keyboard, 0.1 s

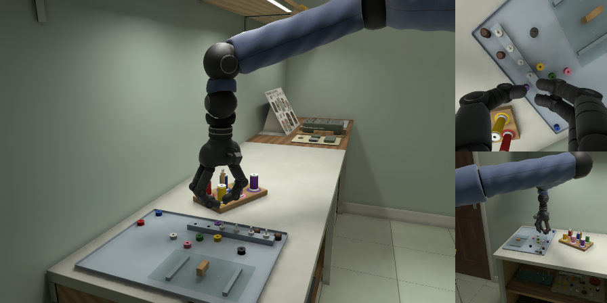R -23 360 818, -2 100 -1, -87 -2 -49, 14, tips 0 -19 159, 15 17 160, -15 17 160. Base. Camera 450, 0 26 97, 100 1 0

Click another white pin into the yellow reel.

> a1 f4 x1
